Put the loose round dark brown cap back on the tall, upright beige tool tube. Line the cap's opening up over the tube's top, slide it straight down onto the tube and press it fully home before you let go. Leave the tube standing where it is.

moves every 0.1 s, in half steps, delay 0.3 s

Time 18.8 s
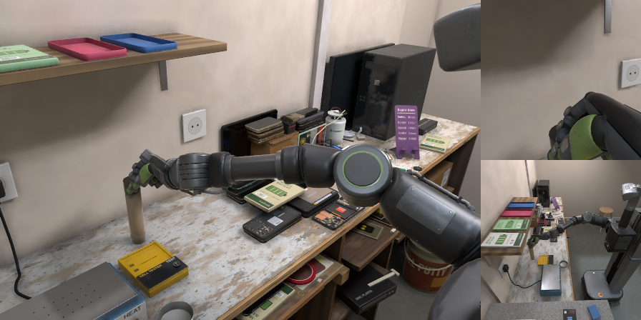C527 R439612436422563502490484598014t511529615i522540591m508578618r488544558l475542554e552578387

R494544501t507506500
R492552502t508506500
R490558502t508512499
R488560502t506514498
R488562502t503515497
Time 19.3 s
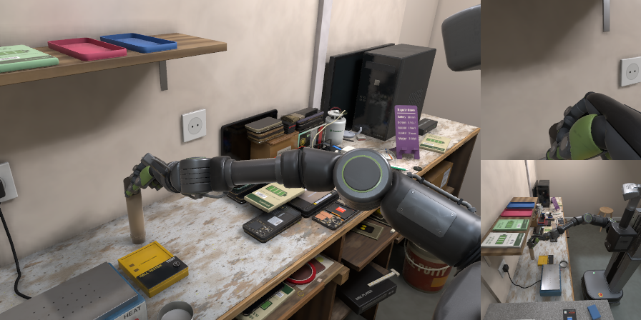C527 R439613436421561503490484598015t514527616i523539589m508576618r488544558l475542554e551580387

hold
hold
Rt498513497
Rt496513497
R488552502t496513497
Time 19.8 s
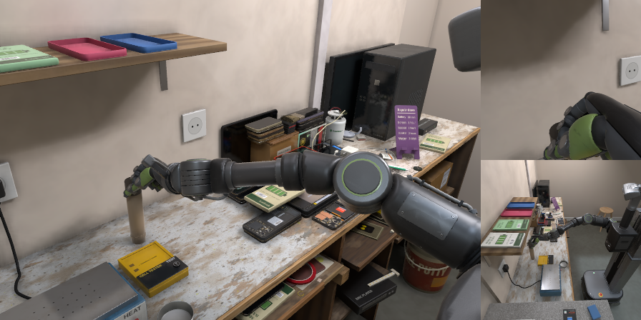C527 R439613436421561503491484598013t516528616i523539586m508575618r488544558l475542554e550581387

R490540502t496512497i499500502
R492528502t496512497
R494518499t496511498
R496510499
R498504498t503507500
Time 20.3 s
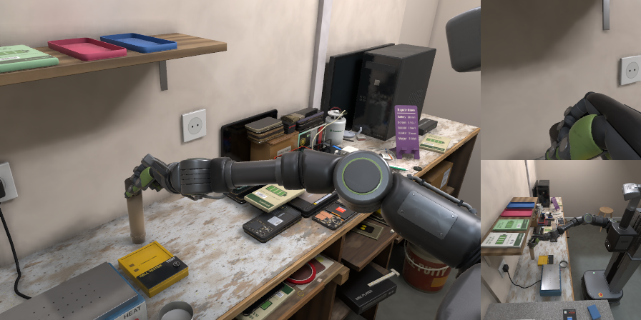C527 R439613436422562502490485598013t512528615i522538586m508575618r488544558l475542554e551581387

R498502498t507509499
Rt510514498
Rt510514498m500495499
Rt508514498i500499500
Rt505514497
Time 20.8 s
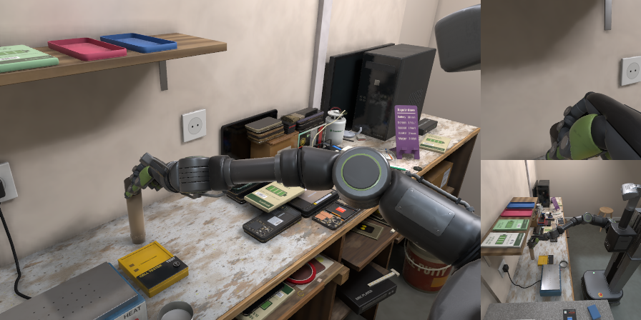C527 R439613436422563502490485598014t514528616i522539587m508576618r488544558l475542554e551579387

Rt502502499i500499500m500507500
Rt504497500
Rt506495500m499506500
Rt503493500i499500500m500505500
Rt498492499i500501500m500505499
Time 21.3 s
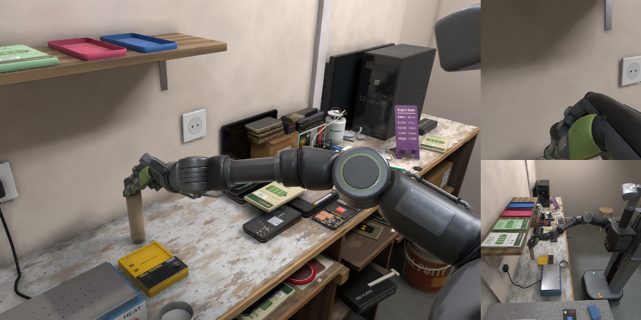C527 R439613436422563502490484598016t517527615i523539587m508581618r488544558l475542554e551579387

Rt496491499
Rt496489499
Rt497488499i500500501
Rt497488498
hold
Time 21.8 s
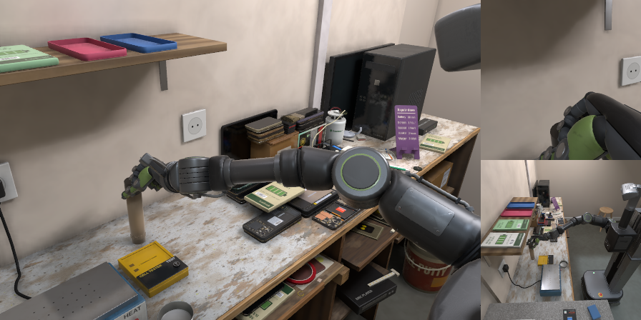C527 R439613436422563502490484598031t518516615i522539586m508587617r488544558l475542554e551579387

hold
Rt500499500
hold
hold
R502490498
R506474499
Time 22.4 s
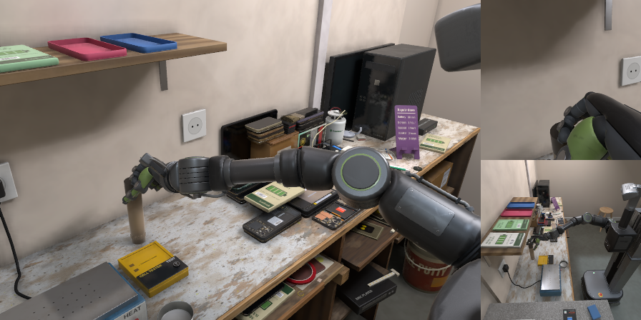C527 R439613436422563502490484598042t515505613i522539587m508587617r488544558l475542554e551579387

R518456498t500501500
R536450499t501504500m499503499
R565454499t501506500
R586468501t501506500m499503499
R594480502t501505500m500503499
R588488501m500503499
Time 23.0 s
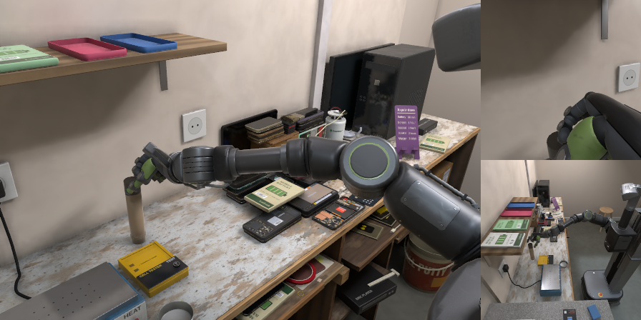C527 R444605436422563502490484598041t515507613i522539587m507589617r488544558l475542554e559570390

R569494498t500502500
R548496496m500500499
R526498499
R510500498500500500500
Rm500498499
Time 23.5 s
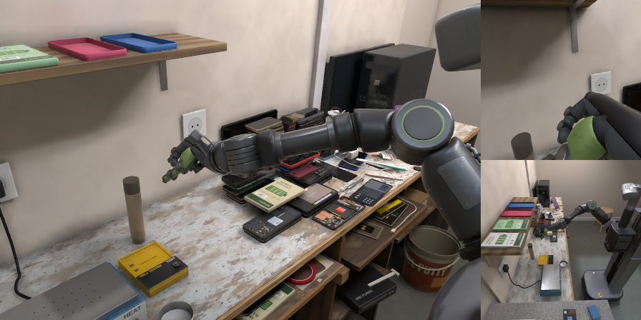C527 R464601437422563502490484598037t516513613i522539587m507593615r488544558l475542554e577560394

hold
hold
hold
hold
hold
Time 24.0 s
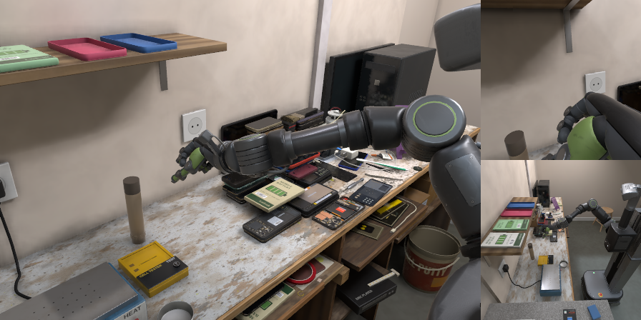C527 R466601437422563502490484598036t516513613i522539587m507590614r488544558l475542554e579560394

hold
hold
hold
hold
hold
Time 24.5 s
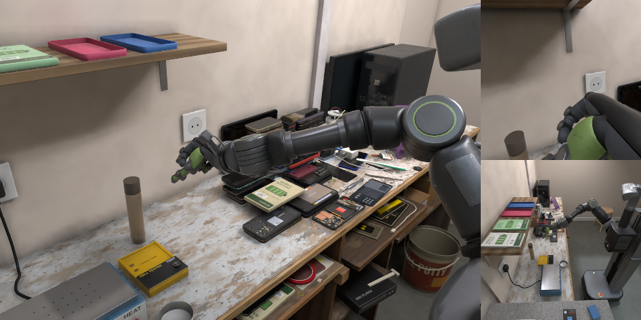C527 R466601437422563502490484598035t516513613i522539587m507590614r488544558l475542554e579560394

hold
hold
hold
hold
hold
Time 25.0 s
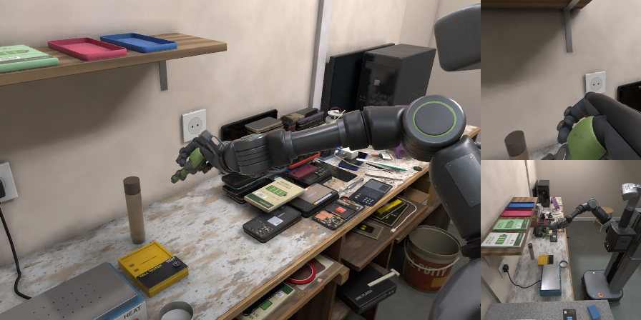C527 R466601437422563502490484598035t516513613i522539587m507590614r488544558l475542554e579560394

hold
hold
hold
hold
hold
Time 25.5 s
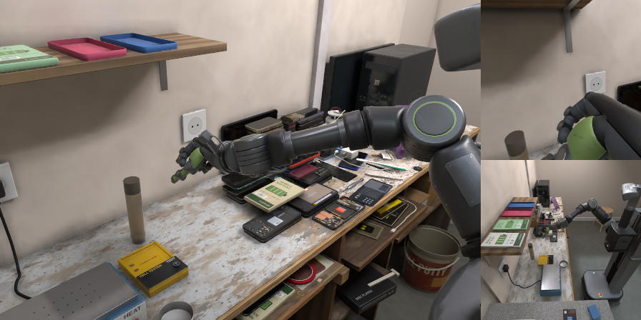C527 R466601437422563502490484598035t516513613i522539587m507590614r488544558l475542554e579560394

done
